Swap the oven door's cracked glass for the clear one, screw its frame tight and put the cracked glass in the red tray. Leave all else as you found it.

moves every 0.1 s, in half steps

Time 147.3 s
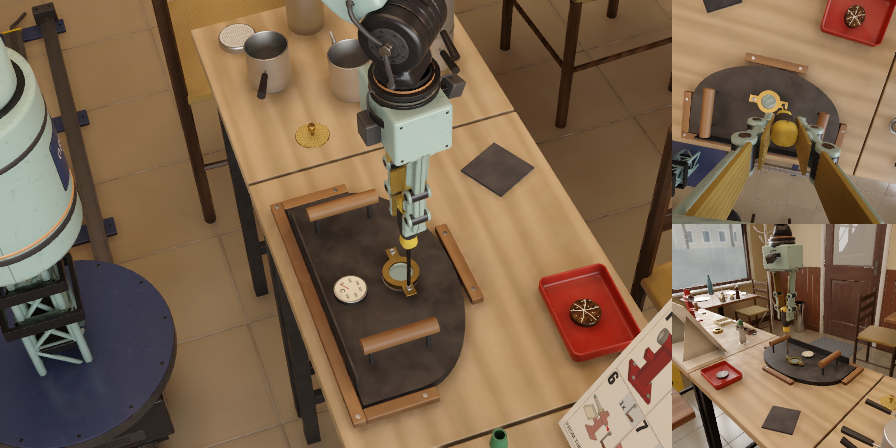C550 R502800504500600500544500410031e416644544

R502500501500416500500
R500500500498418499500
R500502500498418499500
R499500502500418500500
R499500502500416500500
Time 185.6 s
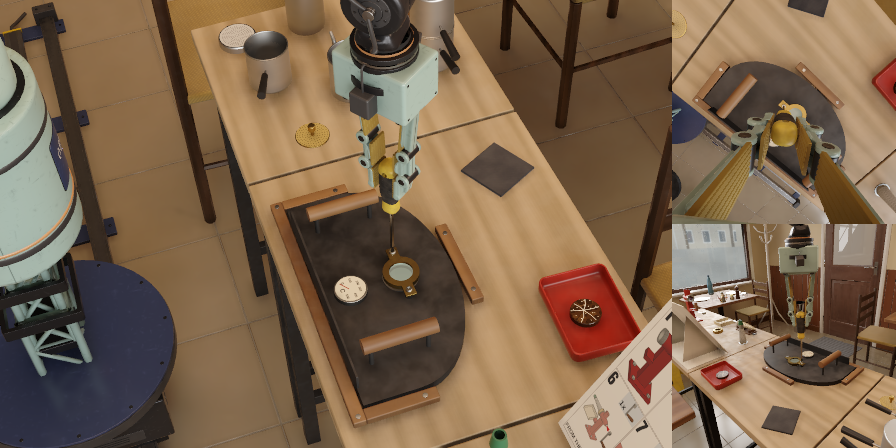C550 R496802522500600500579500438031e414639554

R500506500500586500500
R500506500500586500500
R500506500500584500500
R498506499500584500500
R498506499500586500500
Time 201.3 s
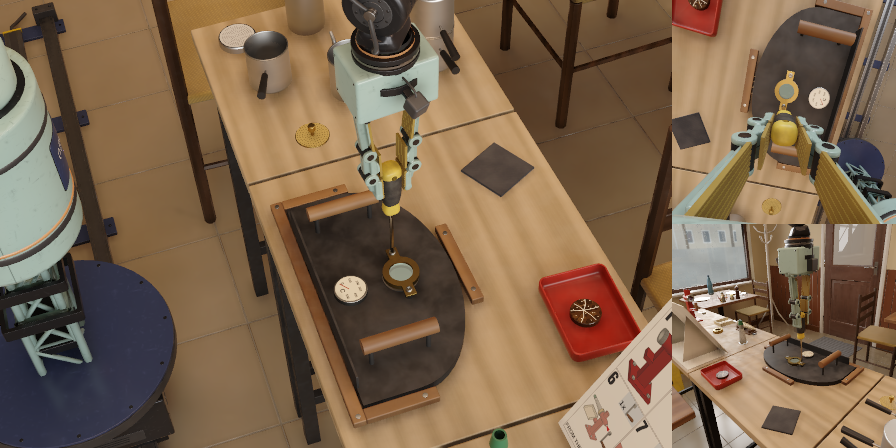C550 R496802522499600500408499462031e414639554

R500504500501586498500
R502504501501586498500
R499504502501584498500
R500504500501586498500
R500504500500586500500
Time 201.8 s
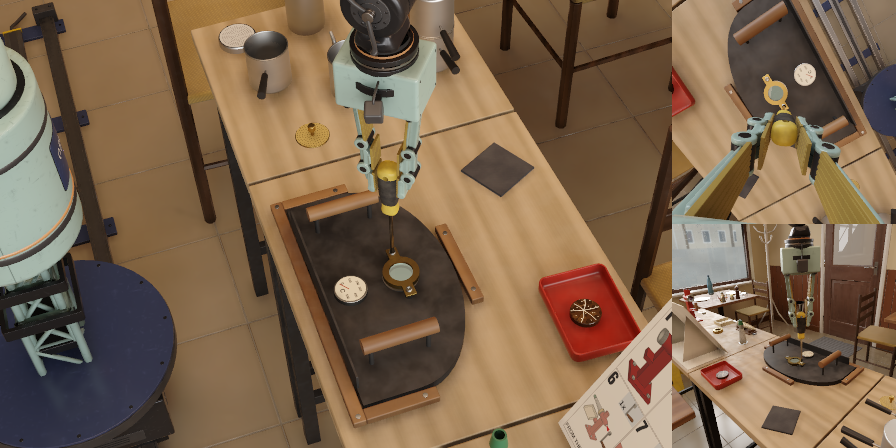C550 R496802522500600500410500544031e414639554

R500504500500586500500
R500504500500586500500
R500504500500584500500
R500498500500560500500
R500488500500528500500
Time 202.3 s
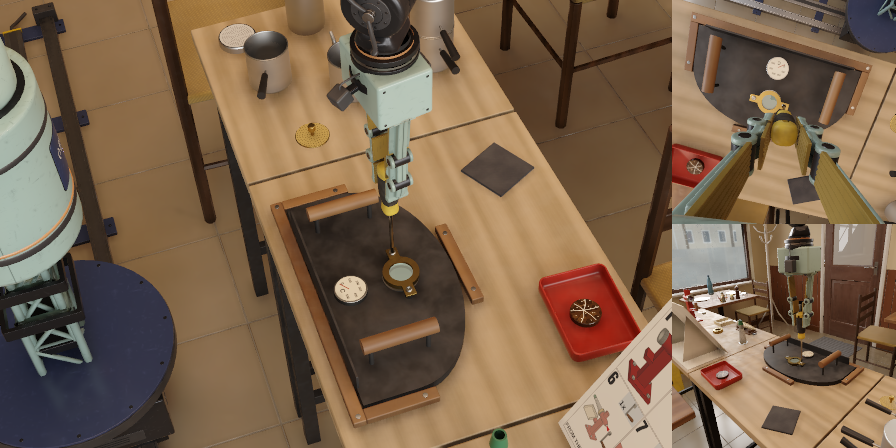C550 R496802522500600500458500591031e414639554

R500486500501484498500
R499490502501444498500
R502500501500422500500
R502500501499418502500
R500500500500418500500
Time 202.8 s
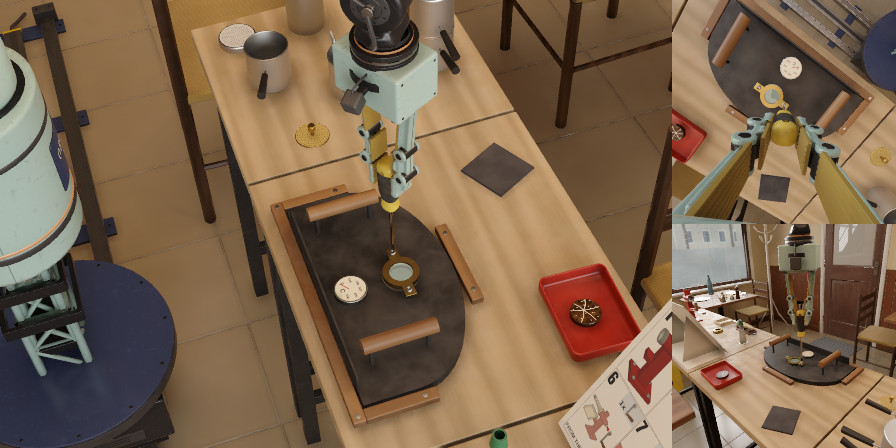C550 R496800522500600500424500565031e413638554

R500500500500418500500
R498500499500418500500
R500500500500418500500
R500500500500418500500
R500500500500418500500
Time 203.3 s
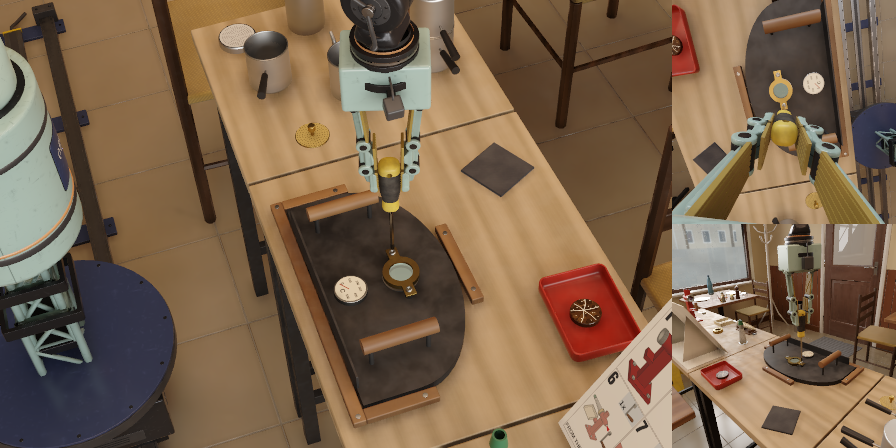C550 R496800522500600500400500503031e413638554

R500500500500416500500
R498498499500418500500
R498498499500418500500
R500500500500418500500
R500500500500418500500
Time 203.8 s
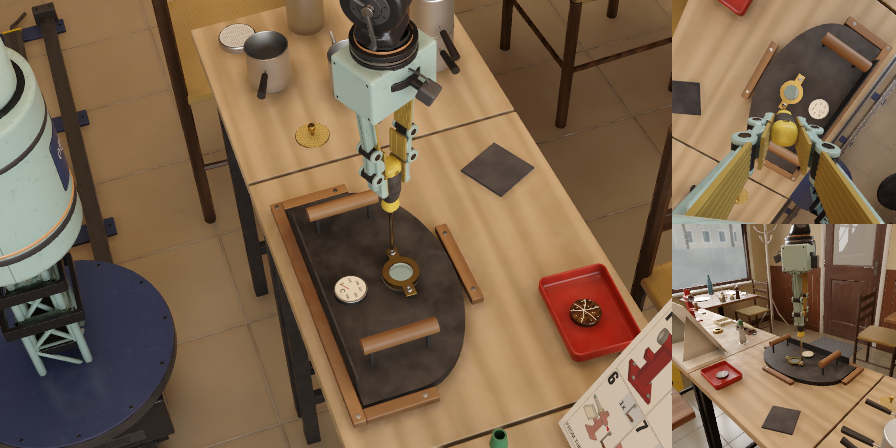C550 R496800522500600500430500428031e413638554

R500500500500416500500
R500500500500416500500
R500500500500418500500
R500500500500418500500
R500498500500418500500
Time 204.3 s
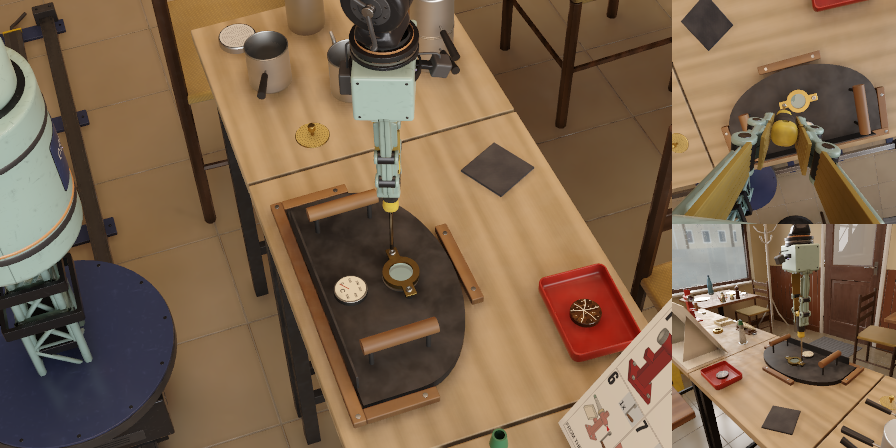C550 R496800522500600500491500400031e413638554

R501500498500418500500
R501500498500416500500
R500500500500416500500
R500500500500418500500
R500500500500418500500
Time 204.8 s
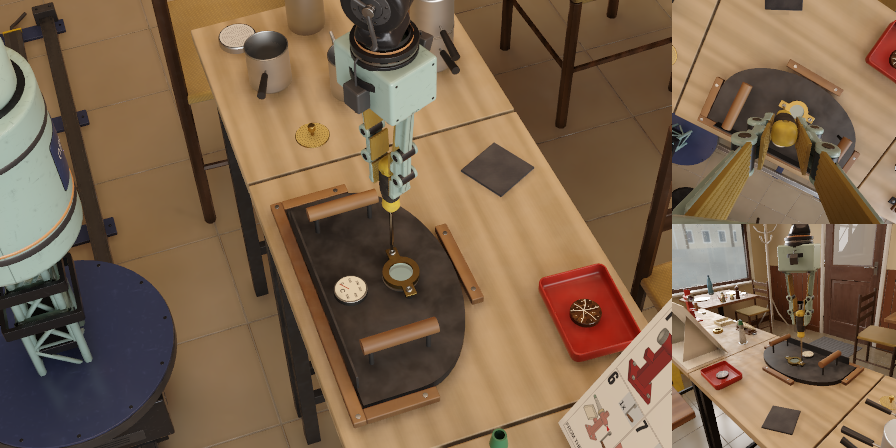C550 R496800522500600500568500427031e413638554

R500500500500418500500
R500500500500416500500
R500500500501416498500
R500502500500416500500
R500502500500418500500
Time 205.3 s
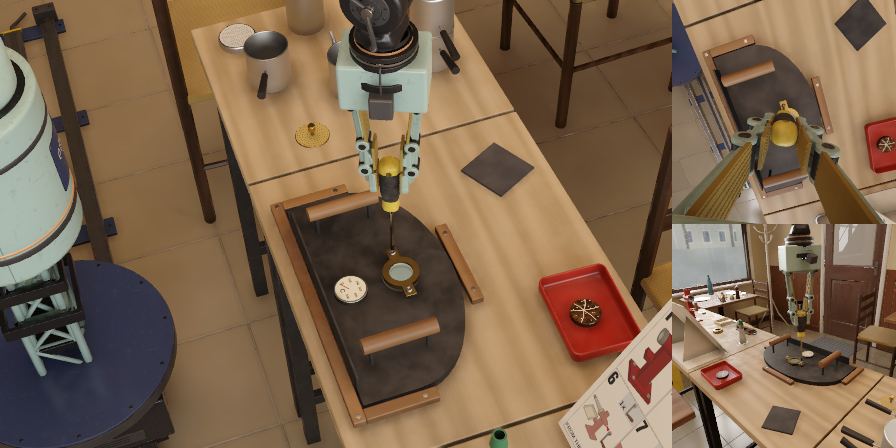C550 R496801522500600500600500494031e413638554

R502502501500418500500
R500500500500420500500
R500498500500444500500
R500500500500476500500
hold
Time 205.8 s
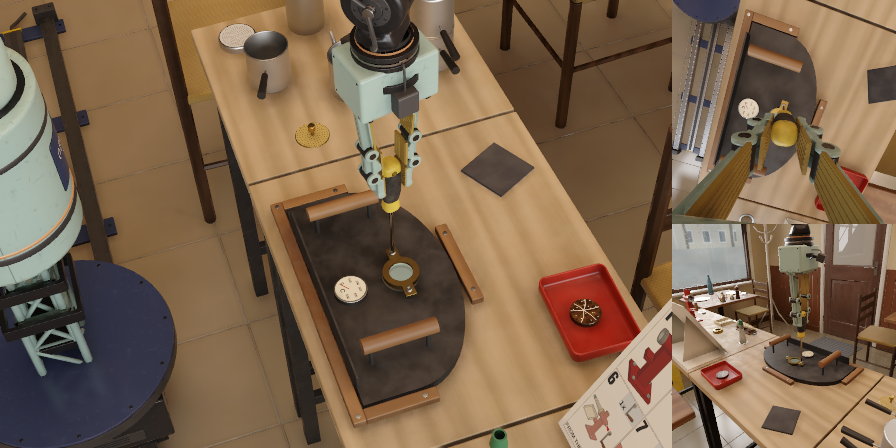C550 R496801522500600500588500547031e413638554

R500500500
hold
R500504500
R500510500
R500510500500526500500
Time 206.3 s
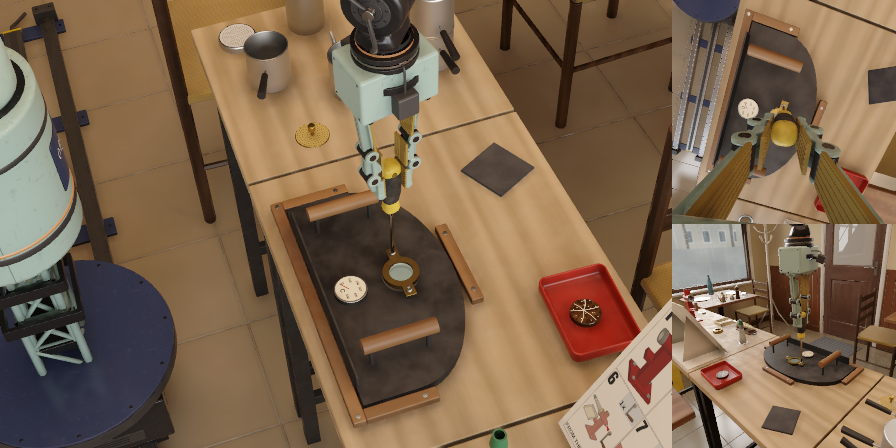C550 R496802522500600500588500547031e414639554

R500504500500560500500
R500502500500580500500
R500502500500584500500
R500502500501586498500
R500502500501586498500
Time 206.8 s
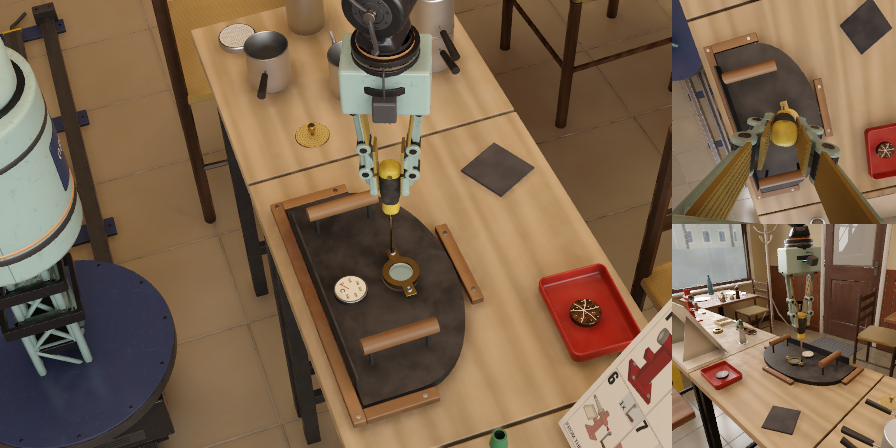C550 R496802522500600500600500491031e414639554

R500502500500584500500
R502502501500584500500
R500502500500586500500
R500502500501586498500
R500502500500584500500
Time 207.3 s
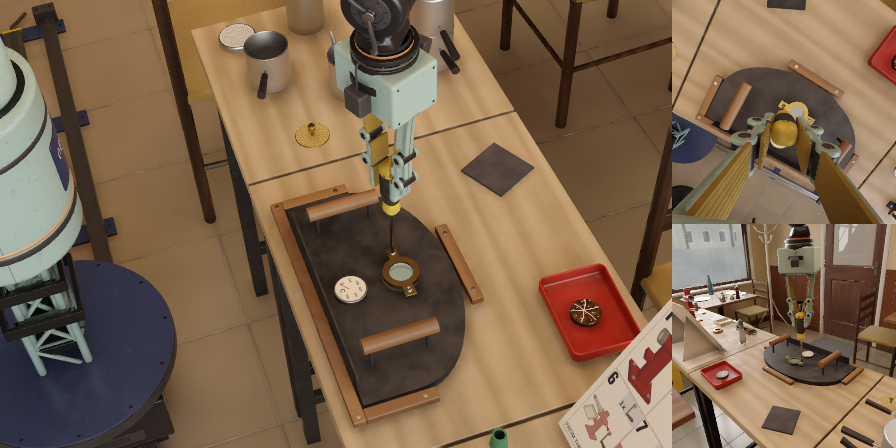C550 R496802522500600500559500419031e414639554

R500502500500584500500
R500502500500584500500
R498502499501584498500
R500504500500586500500
R500504500500584500500
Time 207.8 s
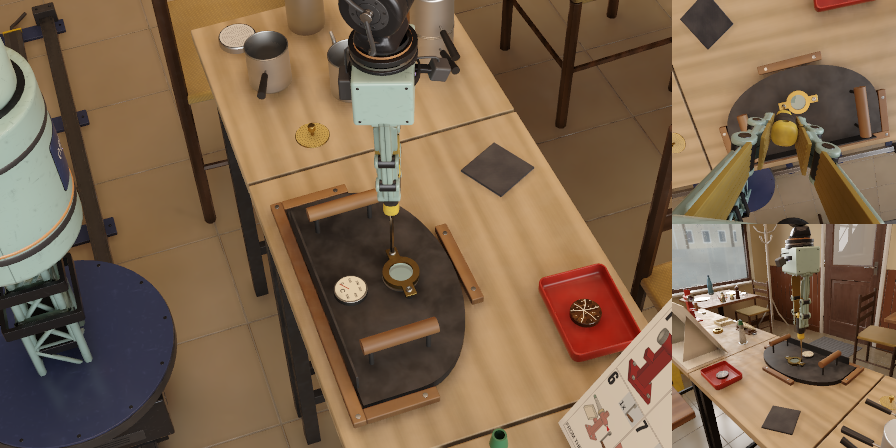C550 R496802522500600500485500401031e414639554

R500504500500584500500
R500504500500584500500
R500504500500586500500
R501504498500586500500
R500504500501584498500
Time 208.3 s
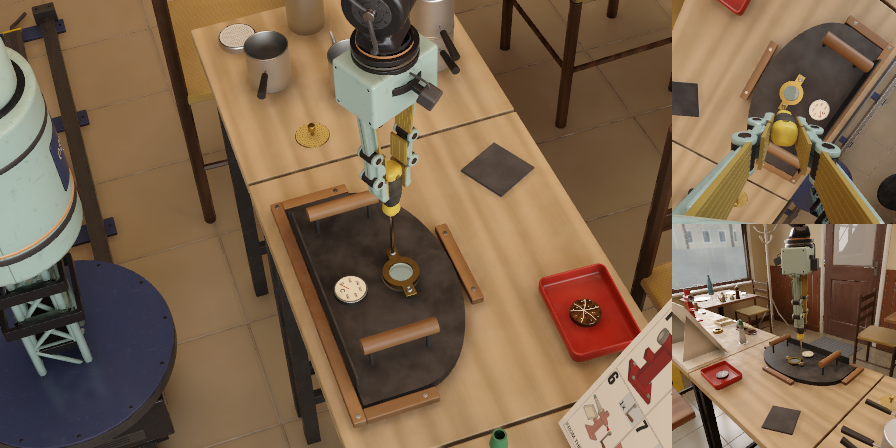C550 R496802522500600500425500434031e414639554

R500504500501584498500
R502504501500584500500
R502504501500584500500
R500504500501584498500
R500504500501586498500
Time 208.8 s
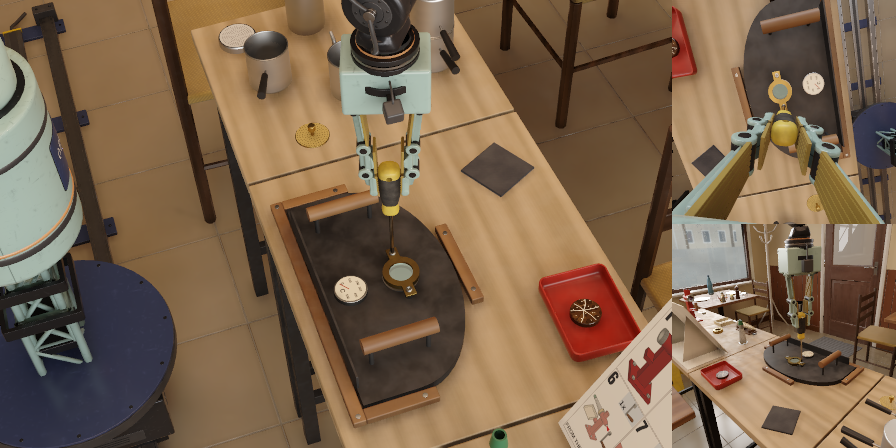C550 R496802522499600500400499504031e414639554

R500504500501584498500
R502504501500584500500
R500504500500584500500
R500504500500586500500
R500504500501586498500
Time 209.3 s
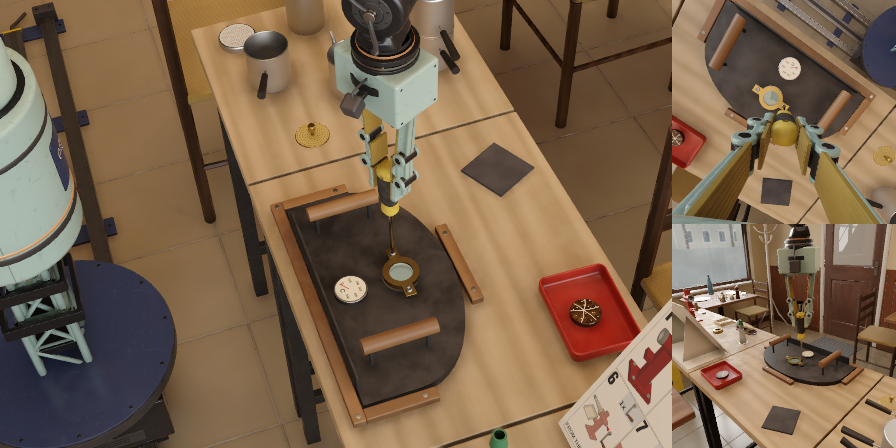C550 R496802522499600500437500578031e414639554

R500498500501566498500
R500490500500532500500
R500486500500490500500
R500488500500450500500
R500496500500426500500
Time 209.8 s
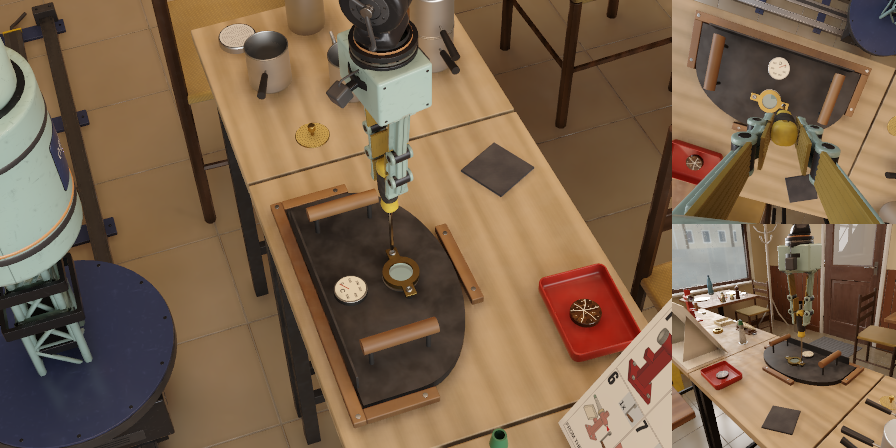C550 R496800522500600500449500586031e413638554

R500500500500418500500
R500500500500418500500
R500500500500418500500
R500500500500418500500
R500500500500418500500
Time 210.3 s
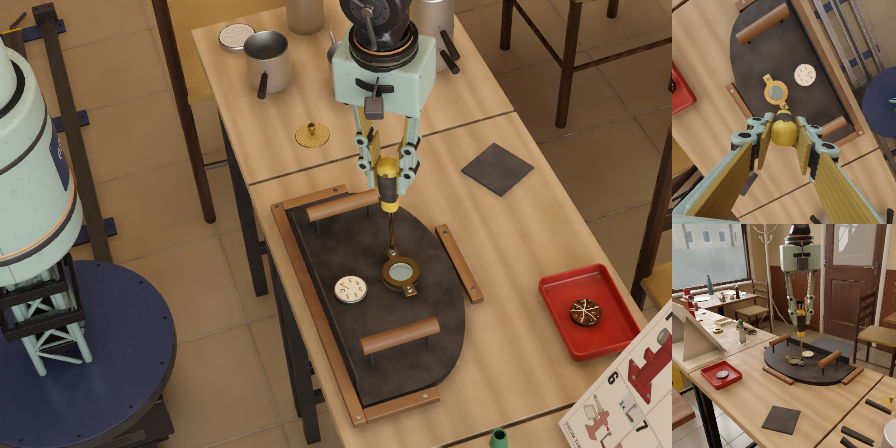C550 R496800522500600500404500528031e413638554

R500500500500418500500
R500500500500418500500
R500500500500416500500
R500500500500416500500
R500500500500418500500
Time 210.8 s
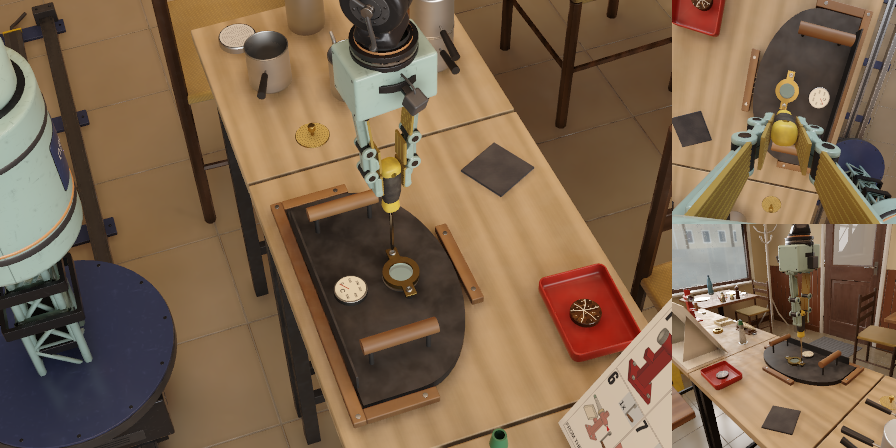C550 R496801522500600500408500461031e413638554

R500500500500418500500
R500500500500418500500
R500498500500418500500
R499498497500418500500
R501500498500416500500
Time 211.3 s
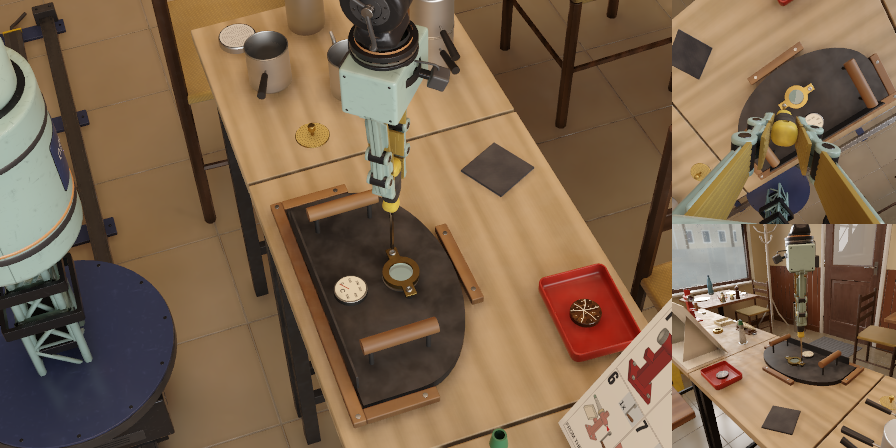C550 R496800522500600500459500409031e413638554

R500500500500416500500
R500500500500418500500
R500498500500418500500
R500500500500418500500
R500500500500418500500
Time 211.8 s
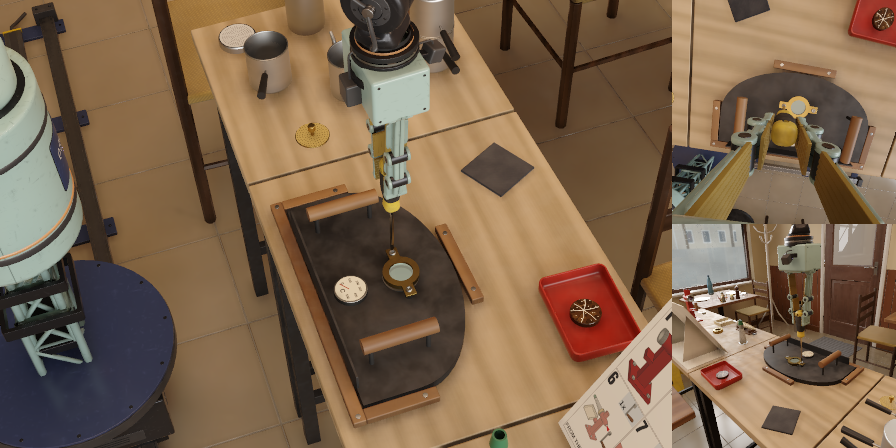C550 R496800522500600500540500409031e413638554

R500500500500418500500
R500500500500416500500
R500500500500416500500
R500500500501418498500
R502502501501418498500
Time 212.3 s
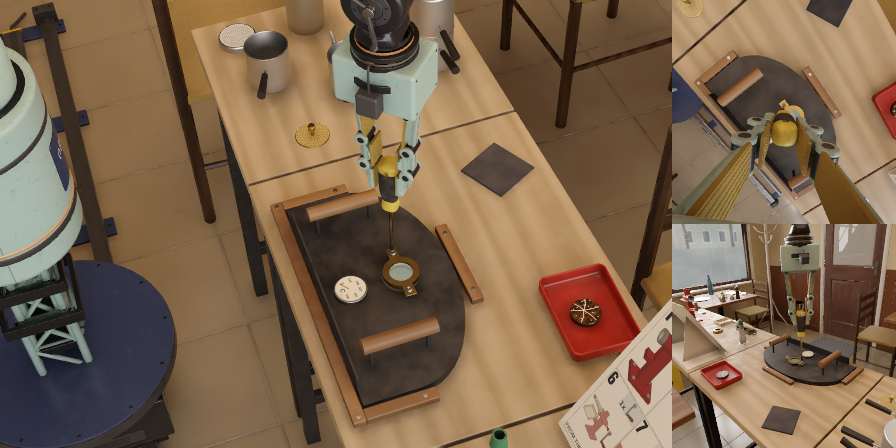C550 R496801522500600500592500461031e413638554

R500502500500418500500
R500502500500416500500
R500500500500416500500
R500500500500418500500
R500500500500438500500
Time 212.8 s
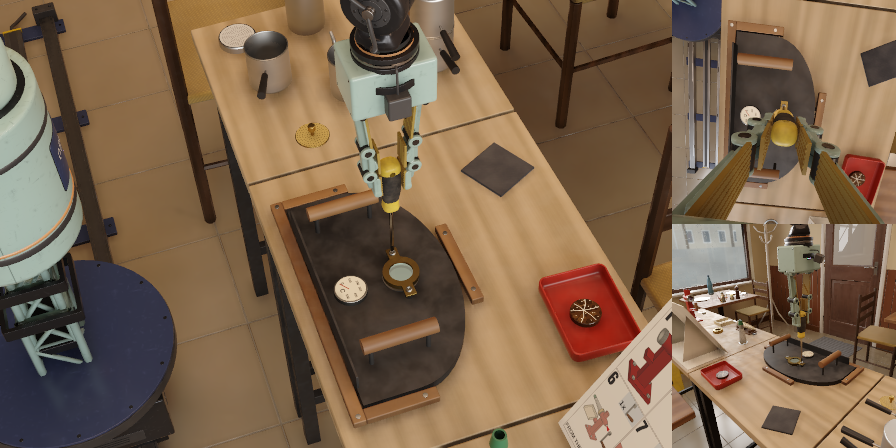C550 R496801522500600500594500535031e413639554

R500500500500470500500
hold
hold
R500506500
R500512500500504500500
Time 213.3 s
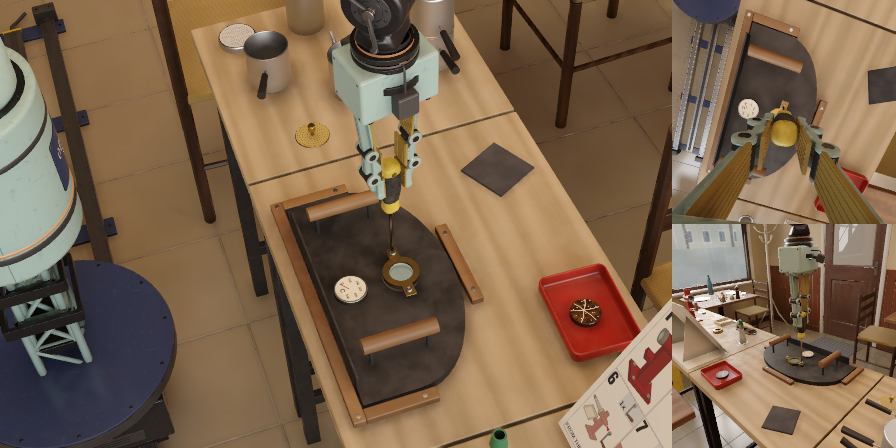C550 R496802522500600500588500547031e413639554

R500512500500532500500
R500504500500564500500
R500504500498582499500
R500504500500586500500
R500504500501586498500
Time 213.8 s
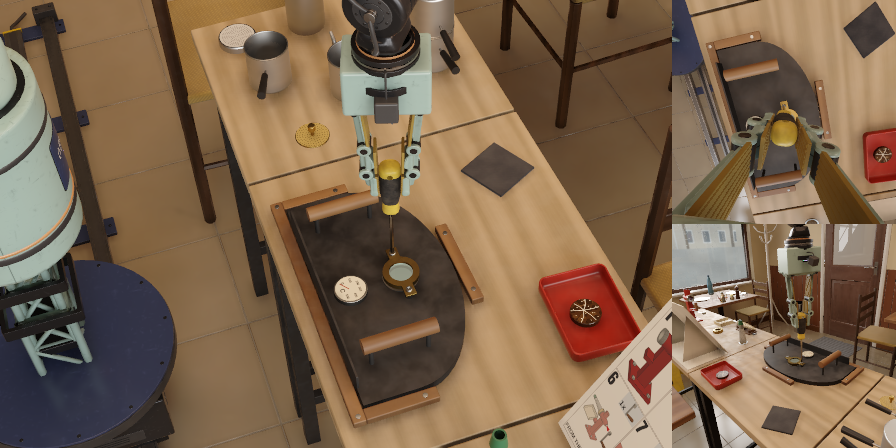C550 R496802522499600500599501488031e414639554

R500504500501586498500
R500504500498586499500
R500504500500586500500
R500504500500586500500
R501504498500586500500
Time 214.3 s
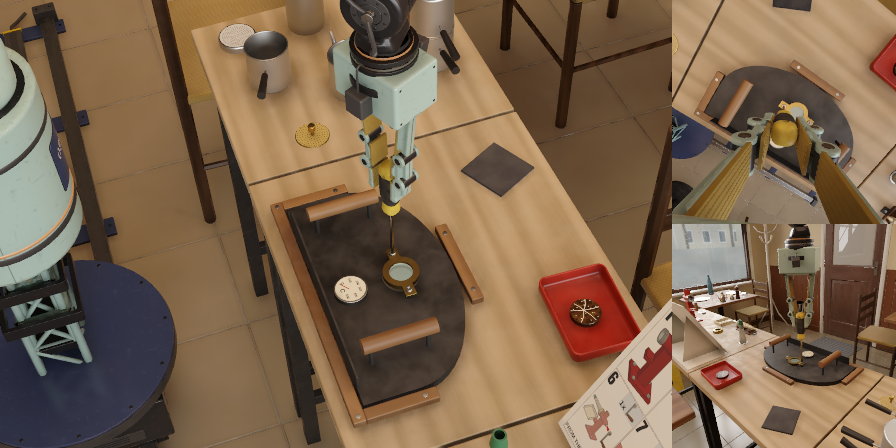C550 R496802522500600500563500422031e414639554

R500504500500586500500
R500504500498586499500
R498504499498586499500
R500504500500586500500
R501504498500586500500
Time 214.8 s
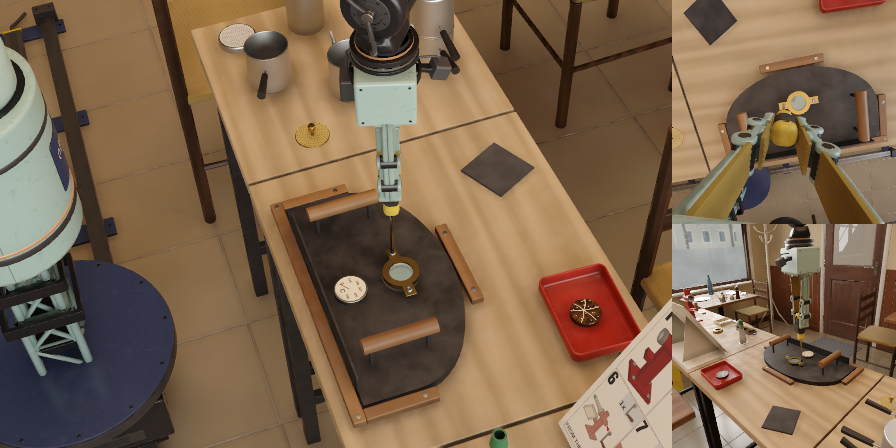C550 R496802522500600500491500400031e414639554

R500504500500586500500
R500504500500586500500
R498504499500586500500
R498504499500586500500
R500504500500586500500
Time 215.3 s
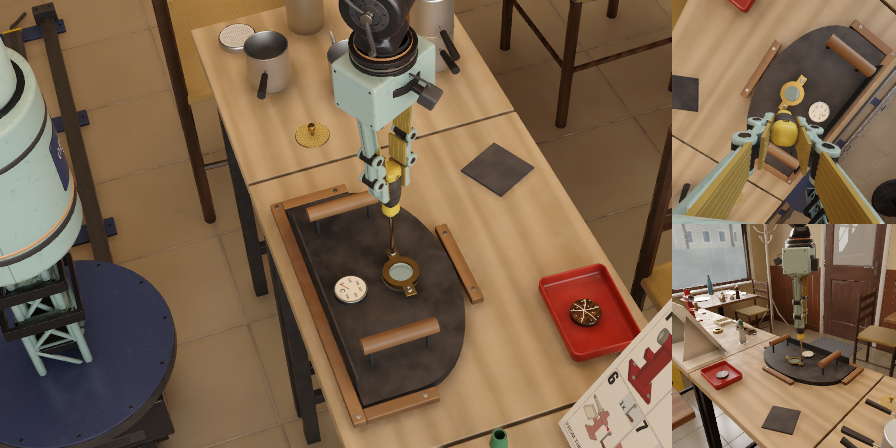C550 R496803522500600500429500430031e414639554

R500504500500586500500
R500504500500586500500
R500504500500586500500
R500504500500586500500
R500504500500586500500
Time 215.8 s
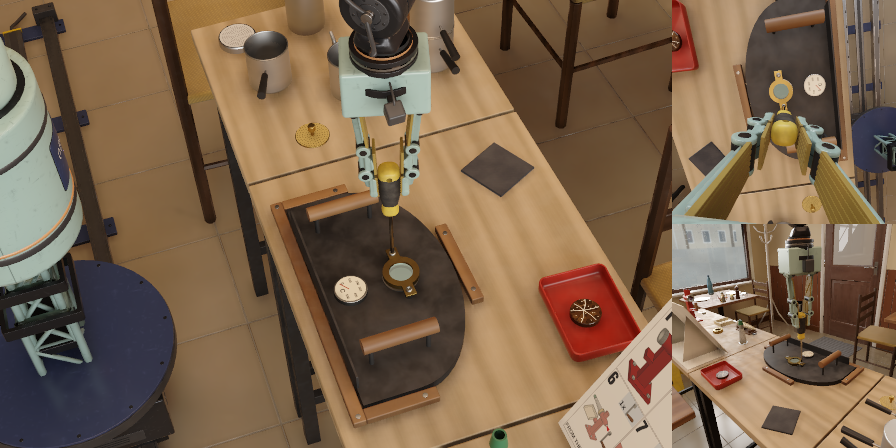C550 R496803522500600500400500507031e414639554

R500504500500586500500
R500504500500586500500
R502504501500586500500
R500504500500586500500
R500504500500586500500
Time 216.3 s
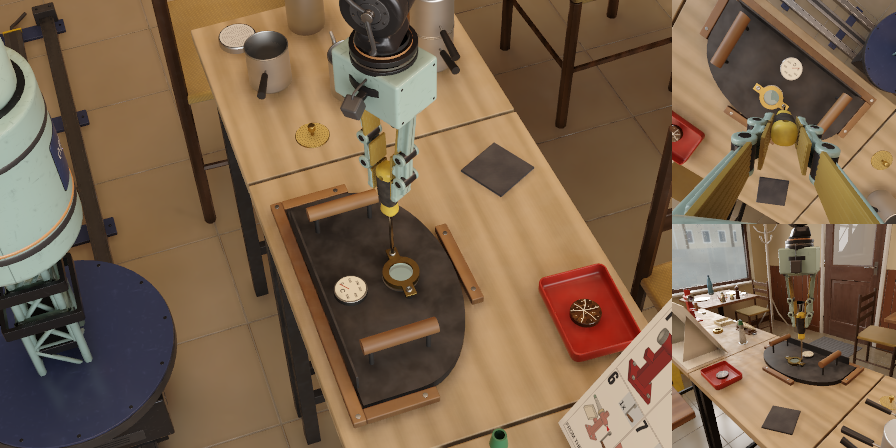C550 R496803522500600500434500575031e414639554

R500504500500584500500
R500498500500560500500
R500488500500526500500
R500486500500484500500
R502490501500444500500
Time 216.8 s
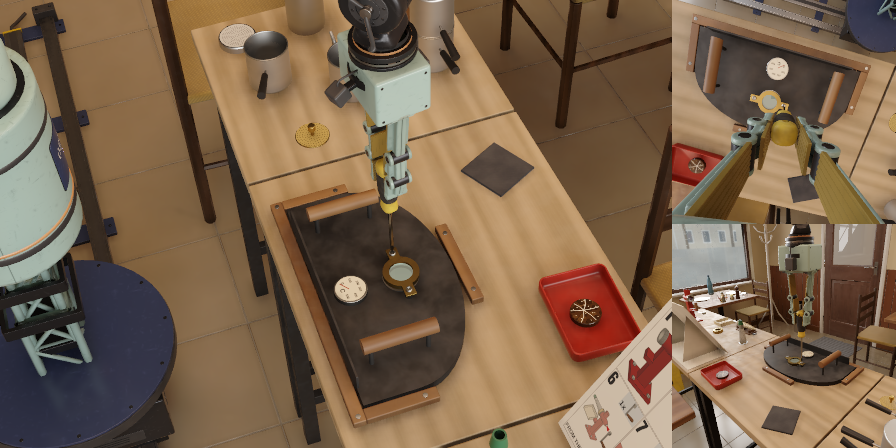C550 R495801522500600500458500591031e413638554

R502500501500422500500
R500500500500418500500
R498500499500418500500
R498500499500418500500
R500500500500418500500
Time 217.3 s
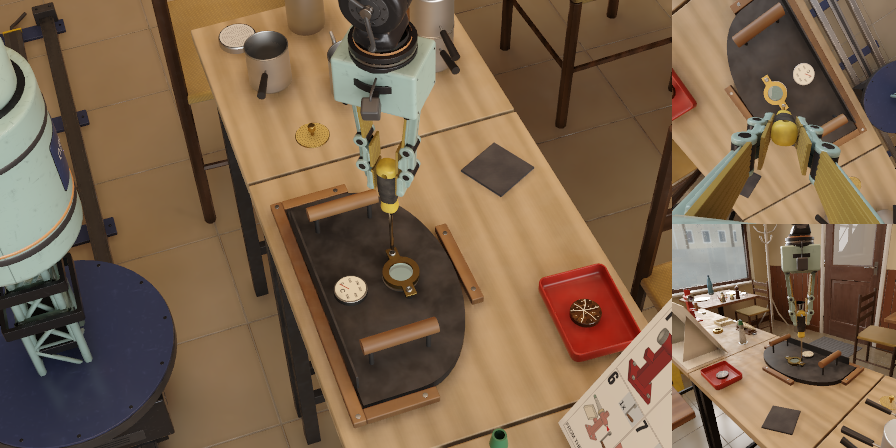C550 R495801522500600500408500539031e413638554

R500500500500418500500
R500500500500418500500
R500500500500418500500
R500498500500418500500
R500498500500418500500
